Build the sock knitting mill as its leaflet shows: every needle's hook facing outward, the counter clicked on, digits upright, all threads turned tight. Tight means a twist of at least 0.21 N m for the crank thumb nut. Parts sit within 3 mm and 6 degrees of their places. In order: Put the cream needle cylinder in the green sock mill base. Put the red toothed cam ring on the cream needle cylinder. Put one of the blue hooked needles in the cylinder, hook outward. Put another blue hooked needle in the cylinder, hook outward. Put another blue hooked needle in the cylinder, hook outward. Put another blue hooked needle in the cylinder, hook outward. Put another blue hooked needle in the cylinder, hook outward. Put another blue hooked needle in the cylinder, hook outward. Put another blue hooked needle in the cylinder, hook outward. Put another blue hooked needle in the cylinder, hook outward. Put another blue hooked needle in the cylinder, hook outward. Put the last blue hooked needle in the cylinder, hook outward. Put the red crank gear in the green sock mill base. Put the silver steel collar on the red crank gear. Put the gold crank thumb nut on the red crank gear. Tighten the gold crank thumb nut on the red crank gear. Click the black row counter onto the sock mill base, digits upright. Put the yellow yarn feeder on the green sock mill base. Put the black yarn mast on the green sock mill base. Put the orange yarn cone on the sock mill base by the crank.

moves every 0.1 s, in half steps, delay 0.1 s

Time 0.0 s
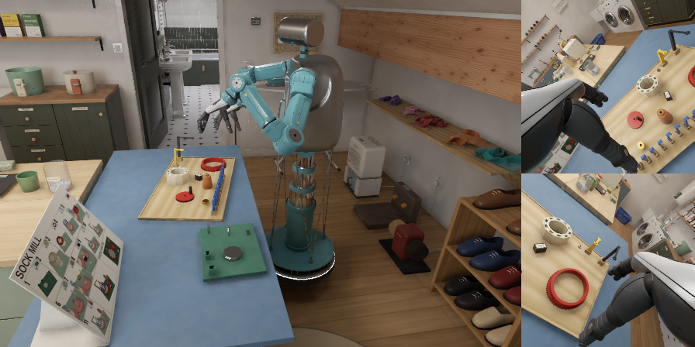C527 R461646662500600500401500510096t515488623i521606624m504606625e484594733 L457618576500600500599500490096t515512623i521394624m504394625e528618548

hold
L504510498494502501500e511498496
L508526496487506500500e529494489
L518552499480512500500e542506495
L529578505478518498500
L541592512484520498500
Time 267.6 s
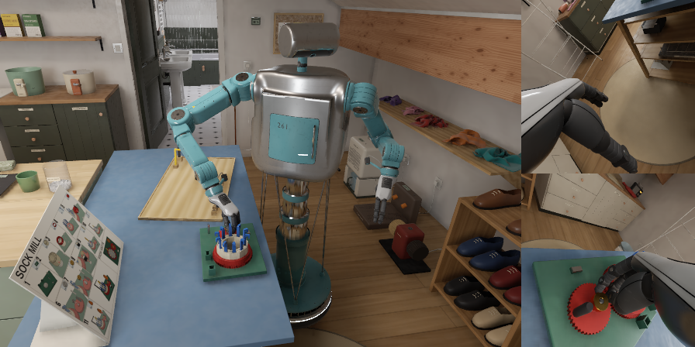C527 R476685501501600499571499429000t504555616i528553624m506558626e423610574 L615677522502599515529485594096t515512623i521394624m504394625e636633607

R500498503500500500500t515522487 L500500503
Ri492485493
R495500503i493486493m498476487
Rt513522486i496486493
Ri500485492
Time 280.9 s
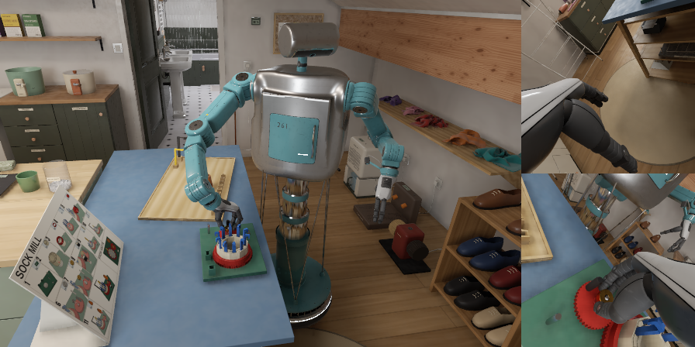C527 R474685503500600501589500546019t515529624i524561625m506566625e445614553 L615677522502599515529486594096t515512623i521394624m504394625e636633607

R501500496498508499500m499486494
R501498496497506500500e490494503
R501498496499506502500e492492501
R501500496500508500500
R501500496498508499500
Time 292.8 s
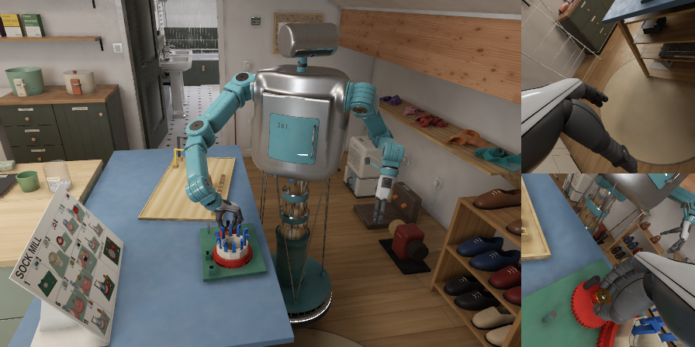C527 R474685502500600500587500549021t514529624i524565625m506564625e446614552 L615677522502599515529485594096t515512623i521394624m504394625e636633607

Rt503524492i498487496m500487495
Rt504524492
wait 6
R499500502500508500500
R499500502500514500500
R498500503500518500500 L500500500
R499500502500520500500
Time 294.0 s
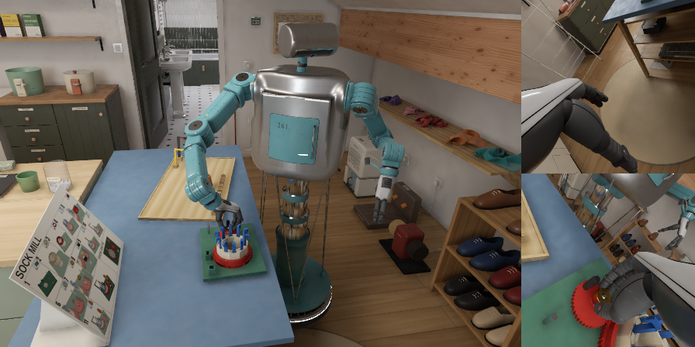C527 R474685502500600500590500543021t513528624i524564625m507564625e444615554 L615677522502599515529485594096t515512623i521394624m504394625e636633607

R498500503500520500500
R498500503500520500500t507525492m499486494
R498500503501520498500e482496514
R499500502501518498500
R499500502502518501500t510525491
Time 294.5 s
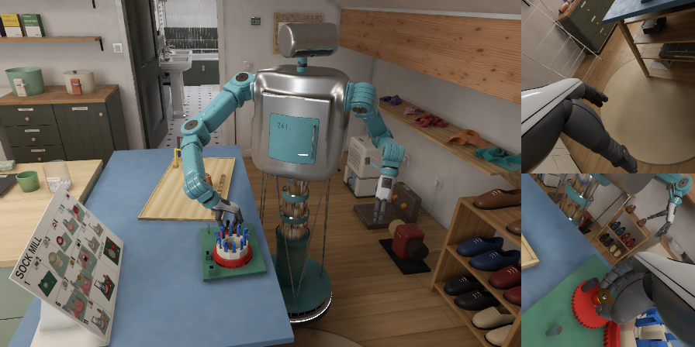C527 R474685502501600500596499527020t511529624i524563625m507564626e439615558 L615677522502599515529485594096t515512623i521394624m504394625e636633607

R499500504502520501500
R499500504500520500500
R499500504500520500500
R500500503500516500500t513525492
R500500503500510500500
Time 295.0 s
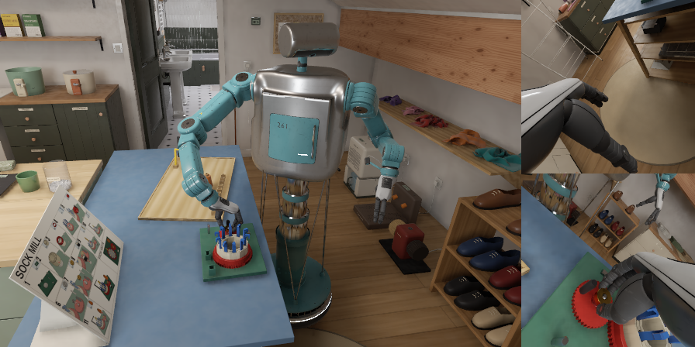C527 R474685503500600500599500510020t511529624i525563625m507564625e436615562 L615677522502599515529485594096t515512623i521394624m504394625e636633607

R499500502500508500500
R499500502500508500500
R499500502500508500500
R500500500500506500500
R500500500500506500500
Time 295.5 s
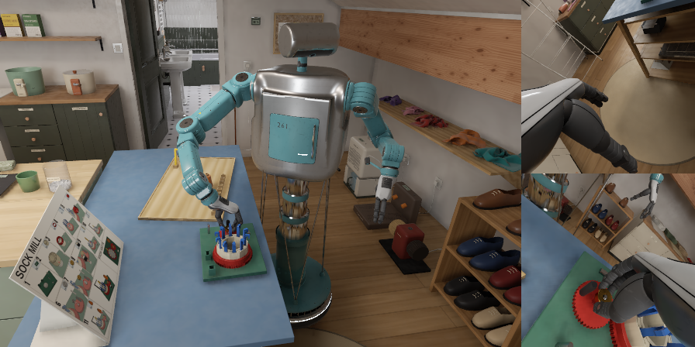C527 R474685503500600500600500504020t515529624i525563625m507565626e434615563 L615677522502599515529485594096t515512623i521394624m504394625e636633607

R500500500500508500500
R500500500500508500500
R500500500500508500500
R500500500500508500500
R500500500500508500500
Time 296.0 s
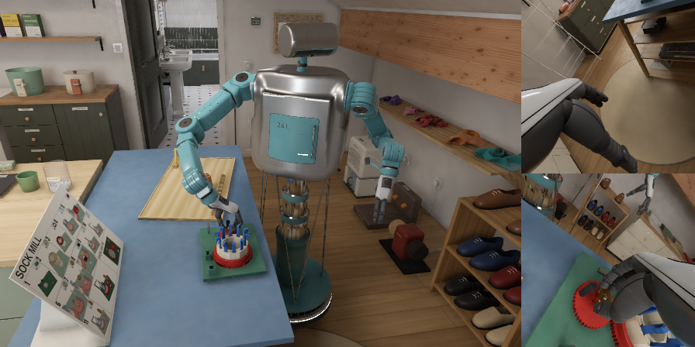C527 R474685503500600500600500499020t515528624i525562625m507565626e433616565 L615677522502599515529485594096t515512623i521394624m504394625e636633607

hold
hold
Rt500523491i498492497m499484493
hold
R500500497500502500500t499526489i498490496m499483492
R500500497500508500500t499528488i498489496m499482491
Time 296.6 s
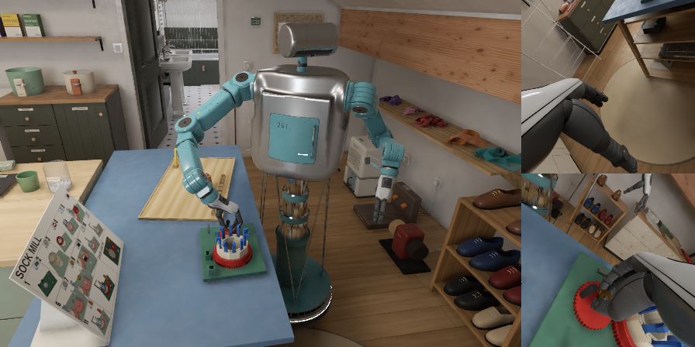C527 R474685503500600500600500496017t521530624i524561624m506565626e433616565 L615677522502599515529486594096t515512623i521394624m504394625e636633607

R498498496500516500500t498528488
R499498494500520500500
R499498494497520500500
R499498494497520500500
R499498492500518500500
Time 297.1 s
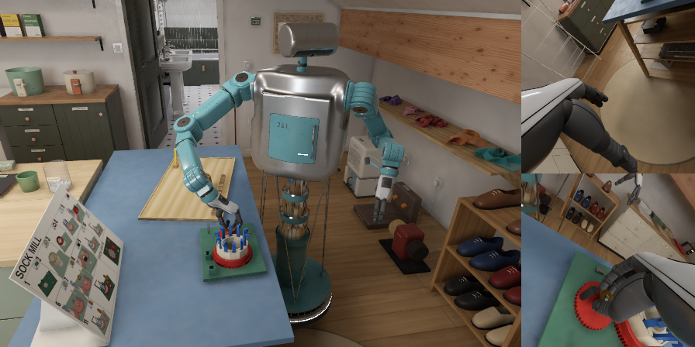C527 R474685504500600500598500482018t518530624i524560624m507565625e430616569 L615677522502599515529486594096t515512623i521394624m504394625e636633607

R499498492500512500500
Rt501529488i498491497m498480491
hold
hold
R497498490497510500500
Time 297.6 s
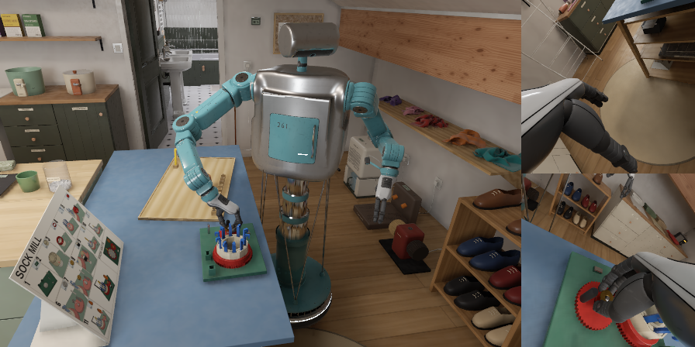C527 R474685504500600501597500476017t516530624i524559624m505565625e430616570 L615677522502599515529486594096t515512623i521394624m504394625e636633607

R497498490497518500500
R497498490499522502500e488492509
R497498490499522502500e489490507
R494498488497520500500t498527489i498494498m501479491e491494508
R494498488497520500500
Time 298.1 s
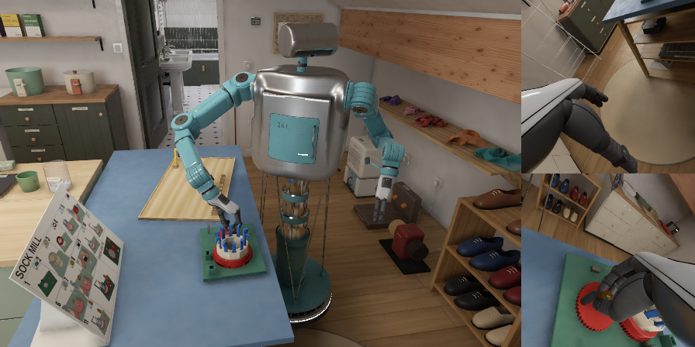C527 R475685504500600501593500462014t519532623i524557624m504565625e427615573 L615677522502599514529486595096t515512623i521394624m504394625e636633607

hold
hold
Rt497526489i499495498m498479490
hold
R494498488497504500500
R494498488499510502500
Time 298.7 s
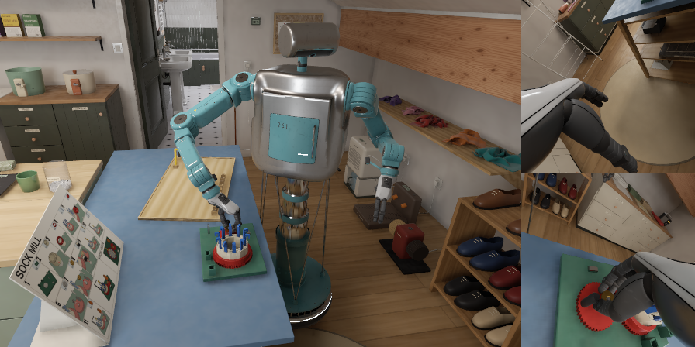C527 R475685504500600501590500456015t517532623i524557624m505566626e426615574 L615677522502599514529486595096t515512623i521394624m504394625e636633607

R493498487499518502500
R493498487497522500500
R493498487497522500500t498527489i499497499
R493498487499520502500
R491498485499520502500
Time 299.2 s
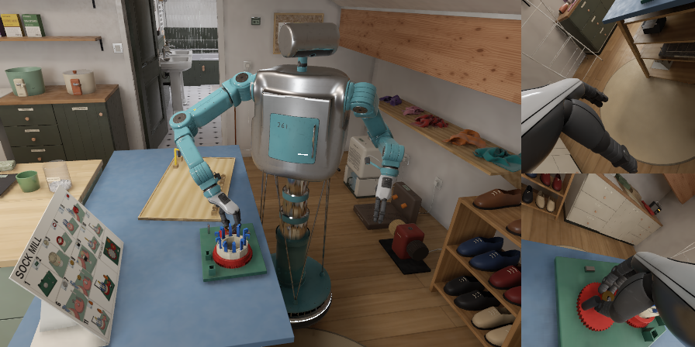C527 R475685504501600502582500443015t514531623i523556623m506567626e425614576 L615677522502599514529486595096t515512623i521394624m504394625e636633607

R491498485496514502500
hold
hold
R500502497500500500500i499498499m500477489
hold
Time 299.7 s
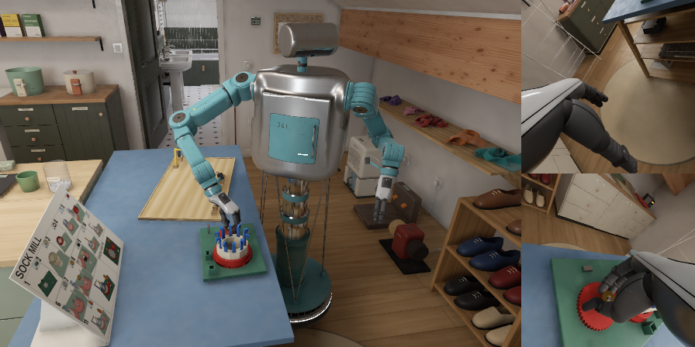C527 R475685504501600501579500439015t513531623i523556623m505567626e424614577 L615677522502599515529486595096t515512623i521394624m504394625e636633607

hold
hold
R500500500500500500500
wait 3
R498500496t503526490i500499500
R495500491499494502500t501513496m500488496
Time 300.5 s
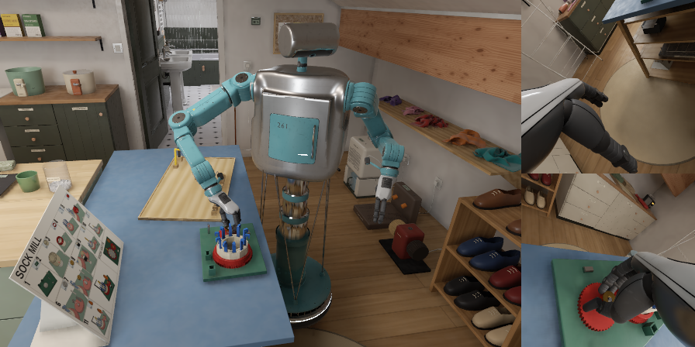C527 R476685505501600501579500439015t512531623i523556623m505567626e424614577 L615677522502599515529486594096t515512623i521394624m504394625e636633607

R491498485499488502500t500499500i500501500m499500500
R491498485499484502500m500501500
R493498487499484502500t498499500i500501500m500502500
R494498488497482500500t498499500i499501500m500502500
R495498491497478500500t498499499i499501499m500504500
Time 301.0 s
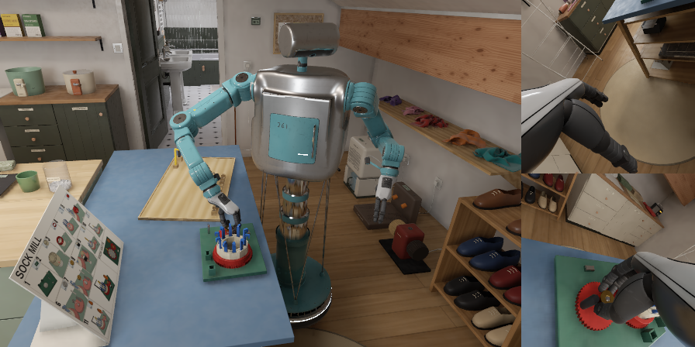C527 R475685503500600501587500451024t514526624i524561625m505569626e426615574 L615677522502599515529486594096t515512623i521394624m504394625e636633607

R495496494500474500500t499496500i499507500m501505500
R497494495500472500500t501495500i499509500m501502499
R498490496500476500500t502496500i499509500m501500499
R501484498500480500500t502499500i500505500
R502476501500484500500i501501501
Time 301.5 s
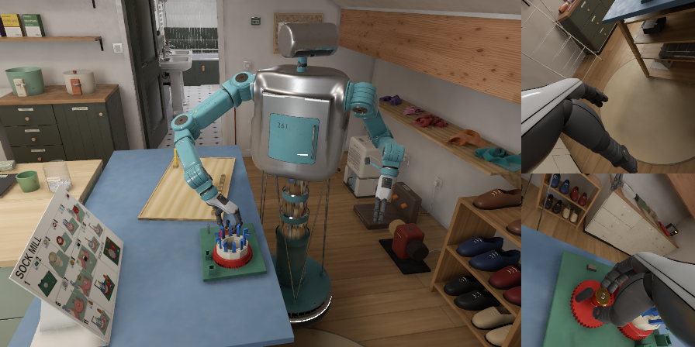C527 R474684502500600500595500470035t514522624i523572625m506572625e428615570 L615677522502599515529485594096t515512623i521394624m504394625e636633607

R500470503500490500500i501499501m500499500
R499468502500494500500
R500468503i500499500
R502474501
R500482500
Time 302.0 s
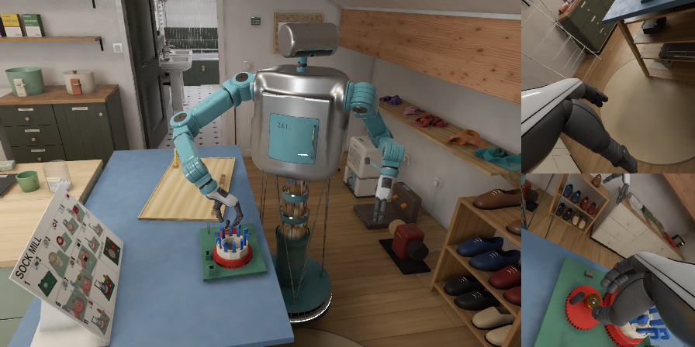C527 R474675503500600500597500477034t514522624i524572625m506571625e427612570 L615677522502599515529485594096t515512623i521394624m504394625e636633607

R500490500
hold
R500500500
Re498492496
hold
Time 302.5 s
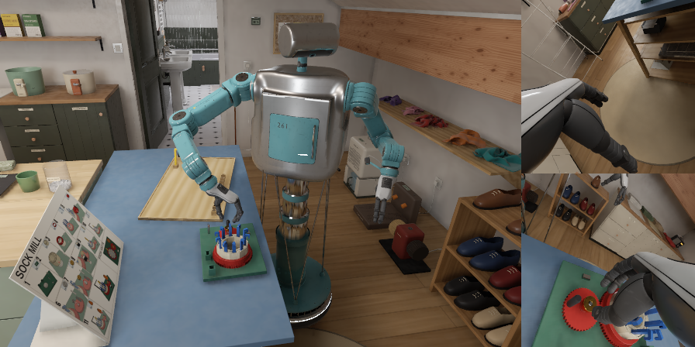C527 R474674503500600500597500477034t514522624i524571625m506571625e426610570 L615677522502599515529485594096t515512623i521394624m504394625e636633607

hold
hold
Rt500497501i499505501m500496498
Rt500486502i497516502m499483487
Rt500475501i494525501m499474469
Rt501471498i493526497m500478460
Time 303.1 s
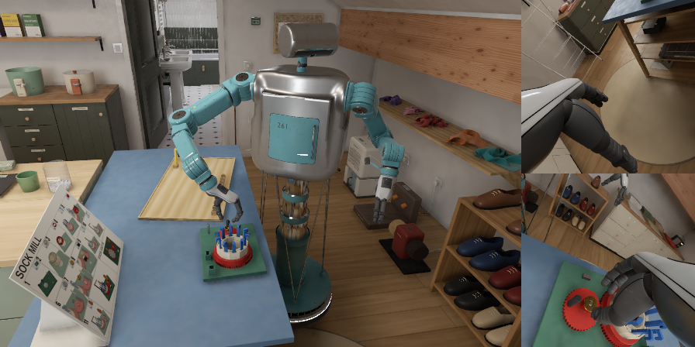C527 R474674503500600500597500477042t514514626i522582627m505559617e426610570 L615677522502599515529485594096t515512623i521394624m504394625e636633607

Rt501479497i494518496m501490469
Rm501498481
Rm501500491
Rm500500495
Rt500499500
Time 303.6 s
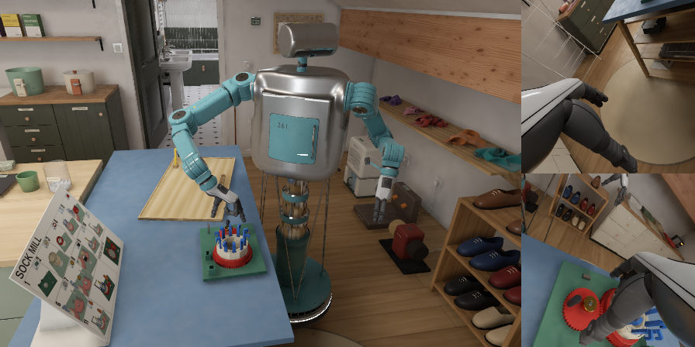C527 R474674503500600500597500477071t515489623i515605624m506543576e426610570 L615677522502599515529485594096t515512623i521394624m504394625e636633607

hold
R499498502t500507501i500497501
R495484513500502500500t500512502i500492502
R487468530t500512501i500489502
R475462562500504500500t500512500i500487500
R464464591502506501500t500510500i500489500
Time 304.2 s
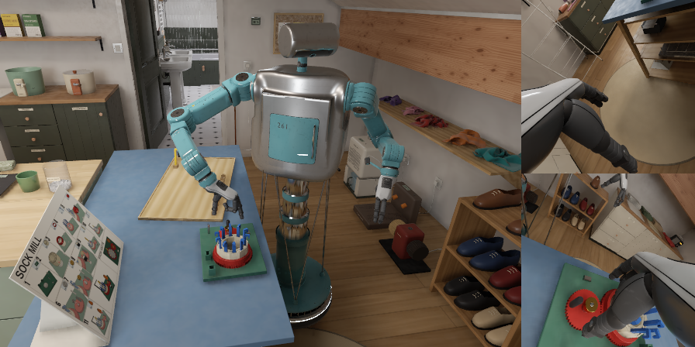C527 R472669507500600500597500476054t515500625i515595626m506543575e421607577 L615677522502599515529485594096t515512623i521394624m504394625e636633607

R455472610502508501500t500511500i500490500
R453480616501508498500t500513500i500489500
R453486618501508498500i500489500
R453490618501508498500t500501500i500499500
R453496618501510498500t501512498i501488498m500500498
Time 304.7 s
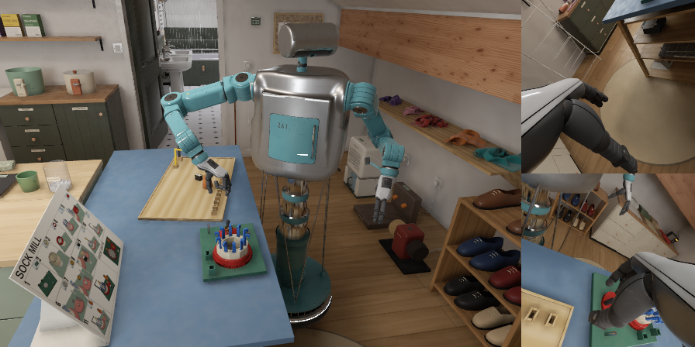C527 R460663537500600499595500468029t515517625i515578626m506543575e410597609 L615677522502599515529486594096t515512623i521394624m504394625e636633607

R450500619502510501500t500501500i500497500m500500499
R450502619502508501500t500503499i500495499
R452504617501508498500t499497500i499503500m500500501
R452508617501508498500
R452512617502508501500e538438581
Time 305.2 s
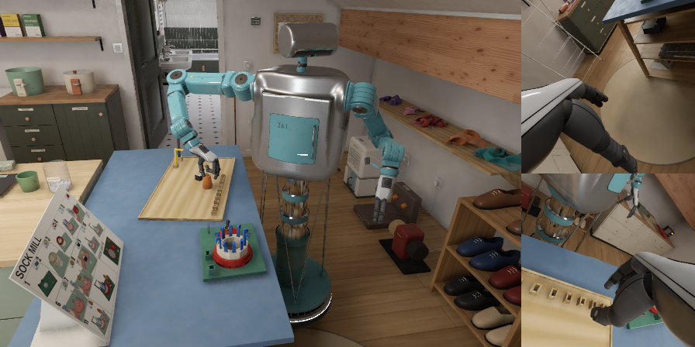C527 R447663568500600499592500460024t515519624i515574625m506543574e415577637 L615677522502599515529486594096t515512623i521394624m504394625e636633607

R452518617502508501500e540446569
R453522616500508500500e540458559
R453528616501508498500
R454536611502508501500
R458548602502506501500
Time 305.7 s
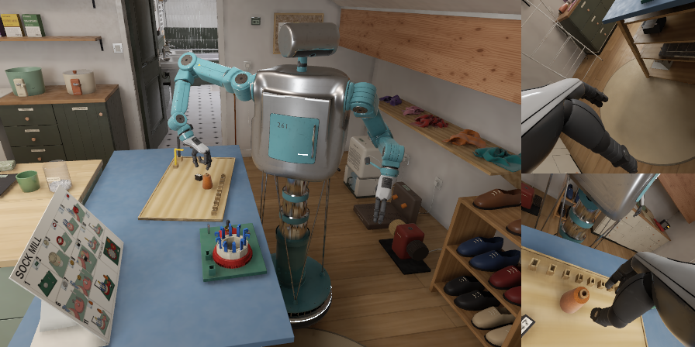C527 R434670602500600500588500452026t515519624i515575625m506543574e425567653 L615677522502599515529486594096t515512623i521394624m504394625e636633607

R465558587502504501500
R476556557
R488546529502502501500
R495526509
R499510502
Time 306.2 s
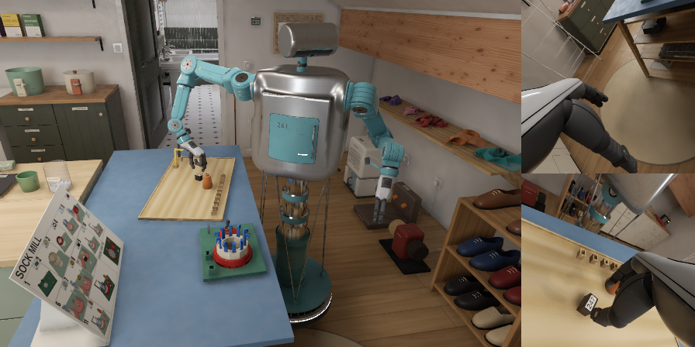C527 R428682616500600500586500449026t515519624i515575625m506543574e424573653 L615677522502599515529485594096t515512623i521394624m504394625e636633607

hold
hold
R501516498498494499500
R501532498498492499500t500503500i500498500
R500540497498494499500t500505500i500496500
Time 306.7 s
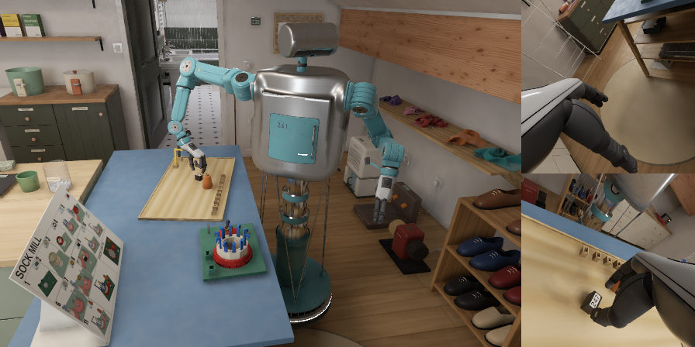C527 R428686616500600500588500452025t515519624i515575625m506543574e422575651 L615677522502599515529485594096t515512623i521394624m504394625e636633607

R500536500
R500522500t500504500i500496500
R500506500502500501500t500503500i500497500
Rt500503500i500497500
Rt500503500i500496500
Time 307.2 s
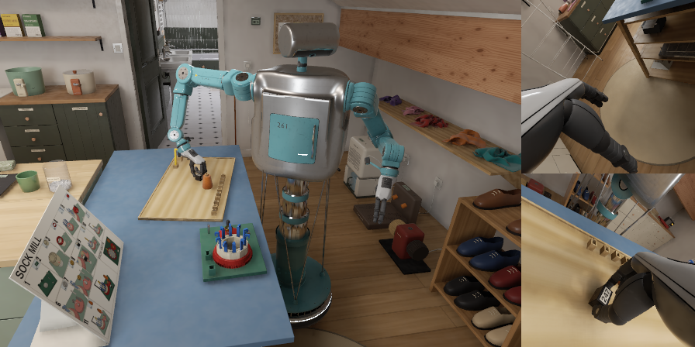C527 R428691616500600500588500453017t515525624i515570625m506543574e420579648 L615677522502599515529485594096t515512623i521394624m504394625e636633607

Rt500503500
R500498500t501505499i501495499
R500488500t502521494i503479494m500500498
R500478500t504535485i506466485m500500497
R500472500t504539482i506462482m500500497
